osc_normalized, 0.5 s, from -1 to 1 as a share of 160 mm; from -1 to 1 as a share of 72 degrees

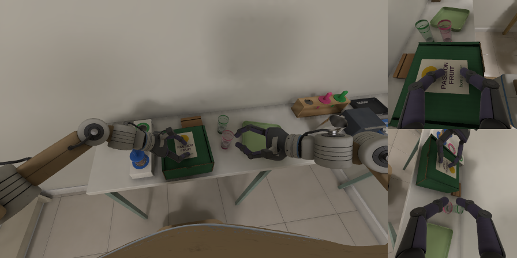R 355 -196 1057, 56 60 -57, 70 3 71, 14, tips 0 -15 146, 0 15 146. L 401 -21 965, 12 -74 -67, -99 -12 -4, 30, tips 0 23 146, 0 -23 146. Base. Head -8 54. Camera 87 -12 1521, 58 -8 -81, -14 -99 0

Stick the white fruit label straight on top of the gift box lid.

[-0.002, 0.005, 0.002, 0.000, 0.000, 0.000, 0.79, 0.000, 0.000, 0.000, 0.000, 0.000, 0.000, -0.033, 0.501, 0.346, 0.016, 0.021, 0.080, 0.53, 0.000, 0.000, 0.000, 0.000, 0.000, 0.000, 0.000, 0.000, 0.000, 0.000, 0.000]
